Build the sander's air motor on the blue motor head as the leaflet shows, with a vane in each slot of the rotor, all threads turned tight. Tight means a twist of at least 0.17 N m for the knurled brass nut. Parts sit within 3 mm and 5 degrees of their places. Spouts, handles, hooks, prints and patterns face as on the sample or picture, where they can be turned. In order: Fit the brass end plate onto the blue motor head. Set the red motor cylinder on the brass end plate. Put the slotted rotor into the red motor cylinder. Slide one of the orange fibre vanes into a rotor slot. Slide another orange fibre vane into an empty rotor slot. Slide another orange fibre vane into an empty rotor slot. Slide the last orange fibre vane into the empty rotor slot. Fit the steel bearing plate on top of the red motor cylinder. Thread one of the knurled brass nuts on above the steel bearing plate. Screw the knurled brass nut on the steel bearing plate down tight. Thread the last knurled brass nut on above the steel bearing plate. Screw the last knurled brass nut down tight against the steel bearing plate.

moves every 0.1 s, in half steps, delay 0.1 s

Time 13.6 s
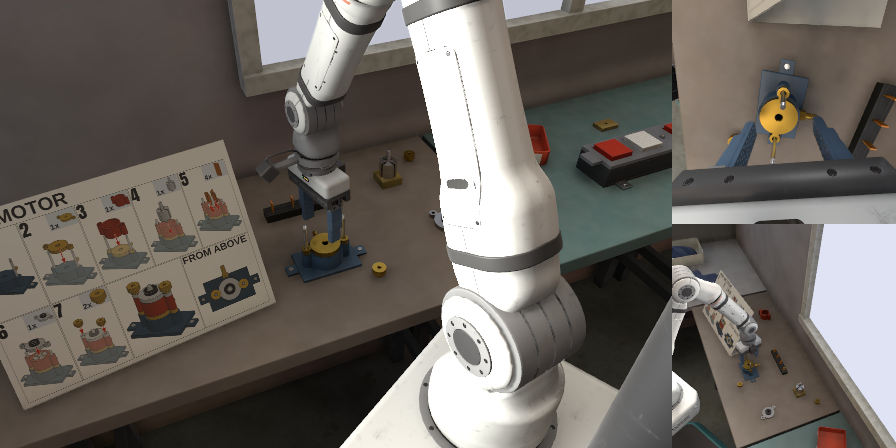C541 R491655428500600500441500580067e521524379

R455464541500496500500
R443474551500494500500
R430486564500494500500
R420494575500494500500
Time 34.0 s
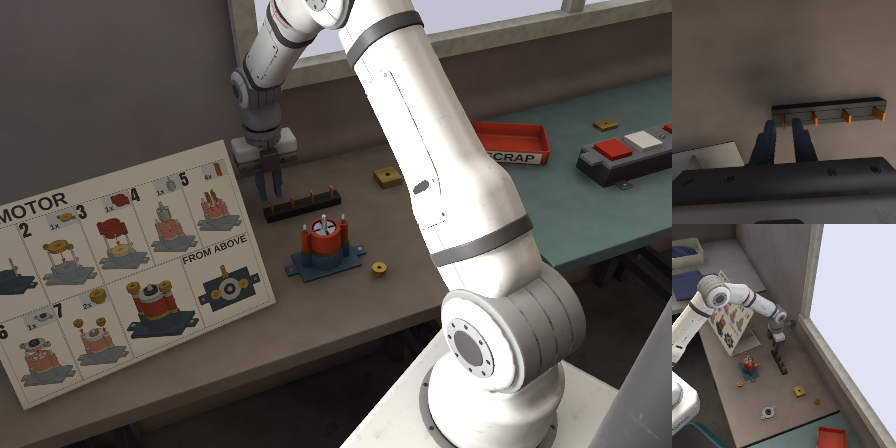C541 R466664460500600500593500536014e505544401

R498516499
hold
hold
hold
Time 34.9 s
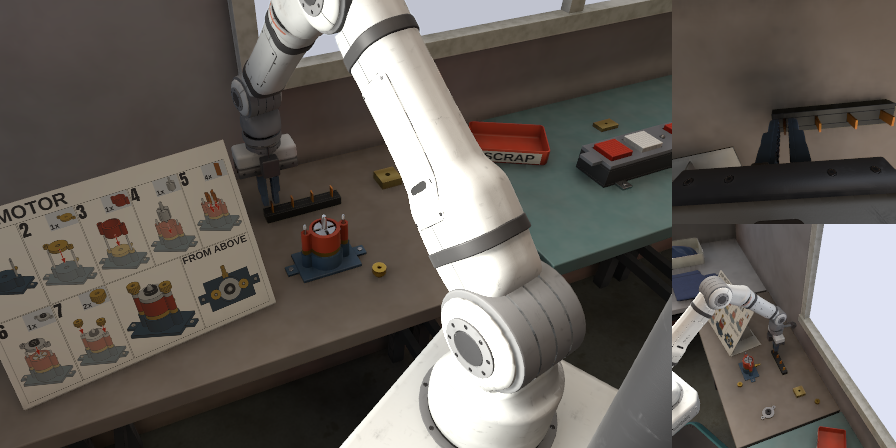C541 R466667460500600500594500535006e504546402

R500500500500500500497
hold
hold
hold
hold
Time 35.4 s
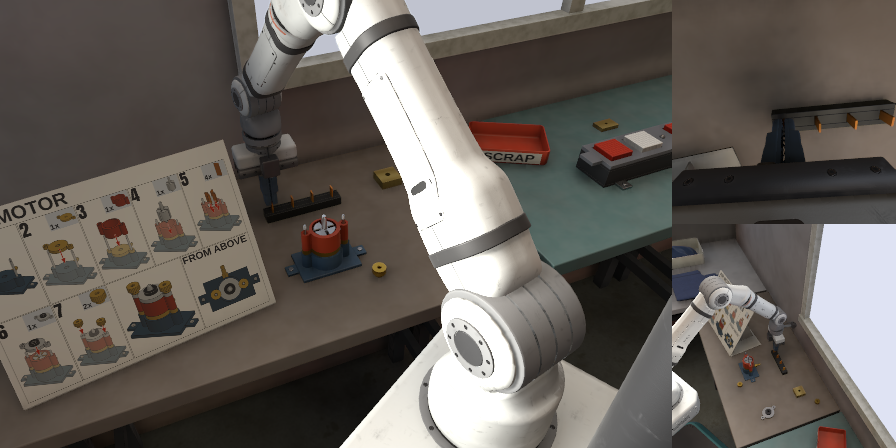C541 R466667460500600500594500535001e504546402

R500486500500500500506
R500472500
R503460499500502500500
R505454496500506500500
R515448485500520500500
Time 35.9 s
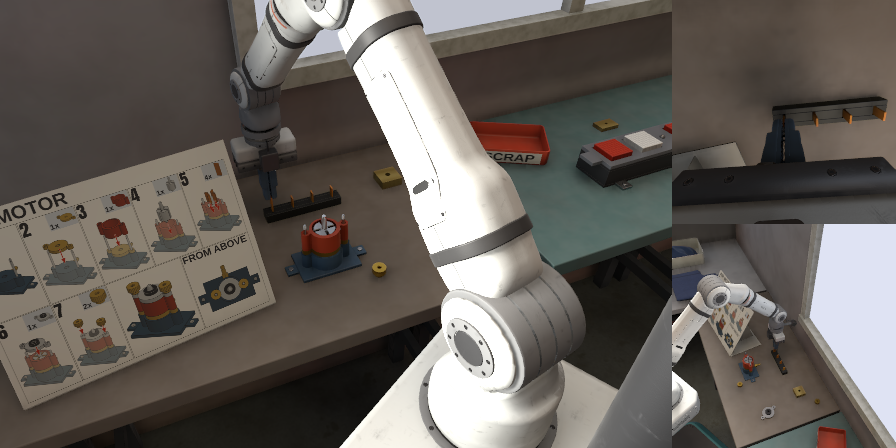C541 R466662460500600500594500534002e505543400

R526444473500536500500
R541444459500556500500
R551444448500572500500
R560446440498584499500
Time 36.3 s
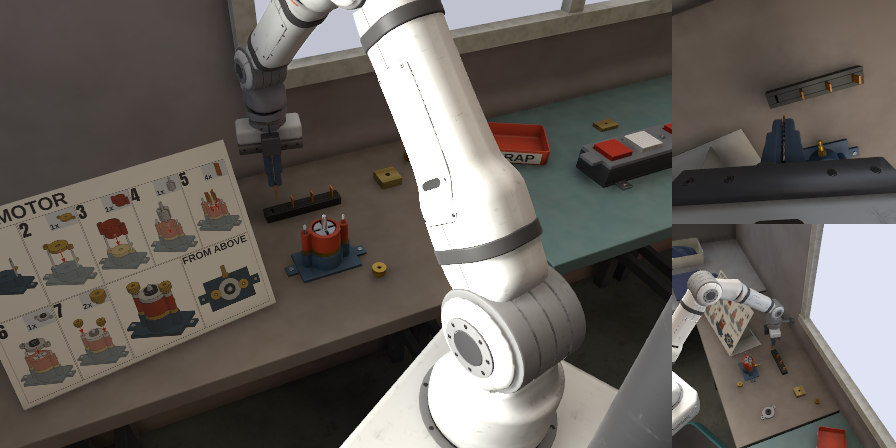C541 R471651455500600500599500511002e510535393

R563450434498590499500
R564454433498592499500
R563460434500592500500
R560468440500588500500
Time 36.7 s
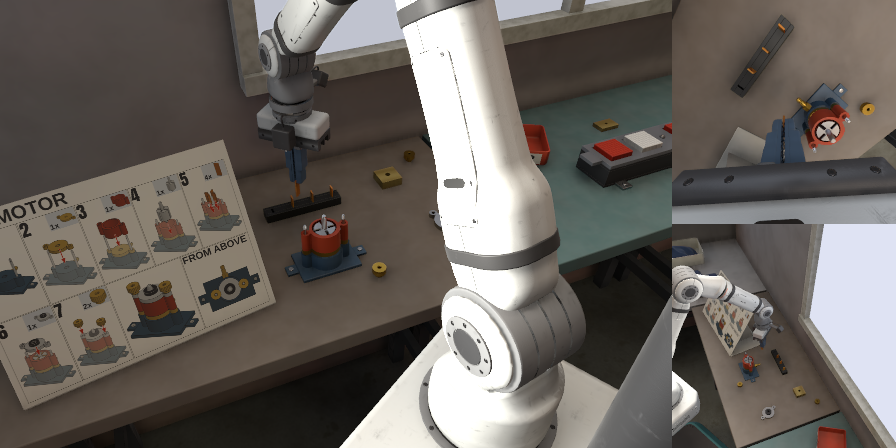C541 R483641442500600500587500451002e521524379

R555478446498580499500
R543492455498564499500
R532506467500546500500
R520516481500528500500
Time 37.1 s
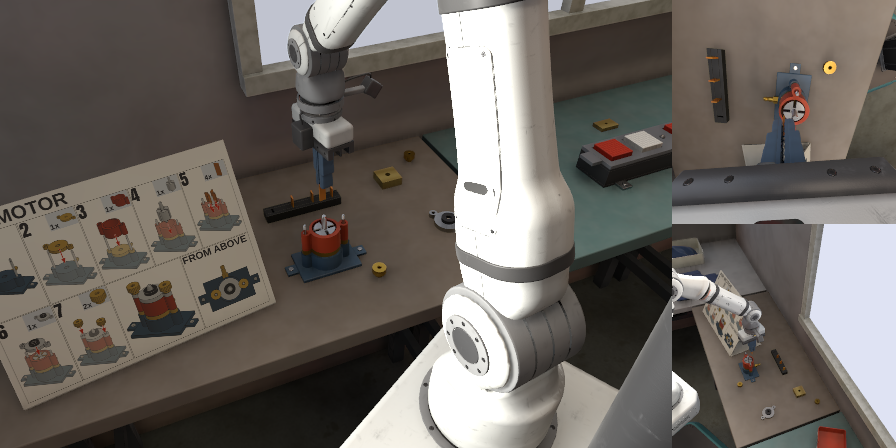C541 R494636431500600500548500412002e529518368

R509520491500514500500
R502514496
hold
hold
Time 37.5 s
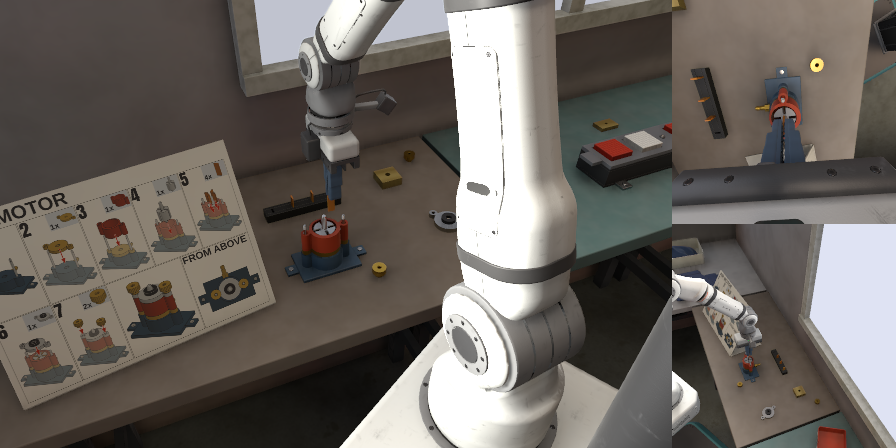C541 R497639428500600500535500406002e530518367

hold
hold
hold
R502510501
R502520501
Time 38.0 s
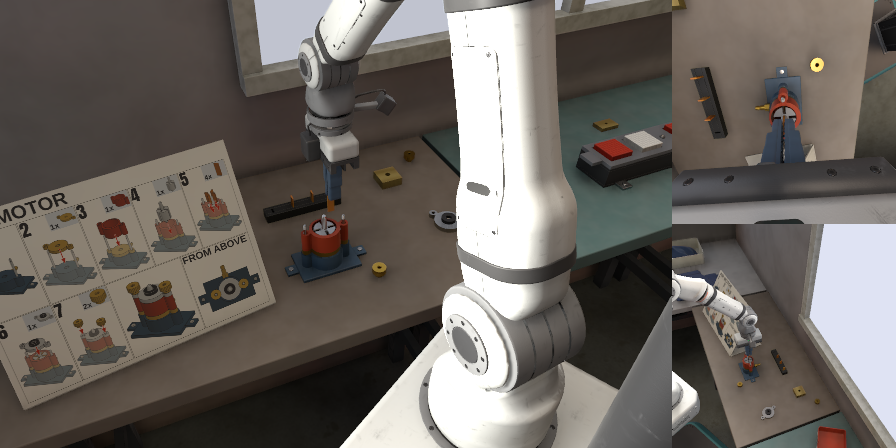C541 R497639428500600500536500407002e530518367

R502530501
R500532500
R500530500
R500522500
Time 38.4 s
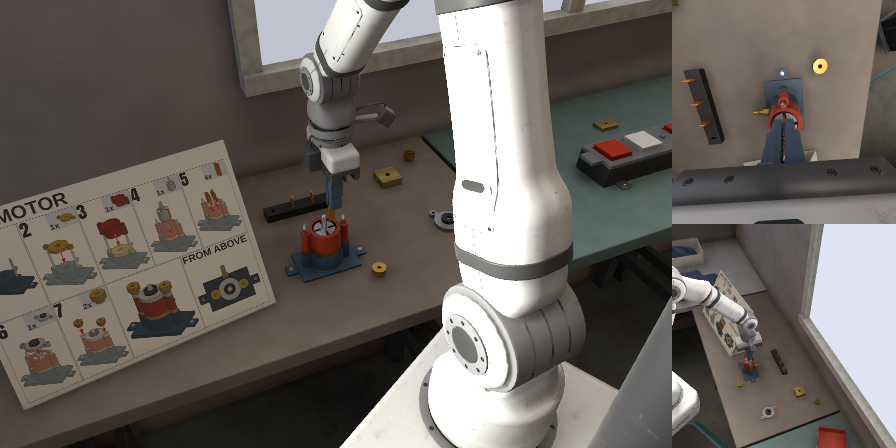C541 R497645428500600500536500407002e528519371

R500516500
R500512500
R500508500
hold
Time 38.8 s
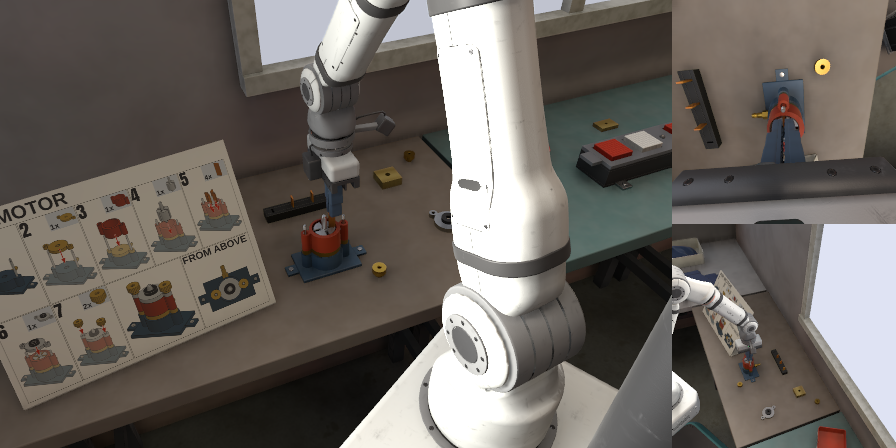C541 R497649428500600500536500407002e526520373

hold
hold
R500506500
R500516500
R500522500
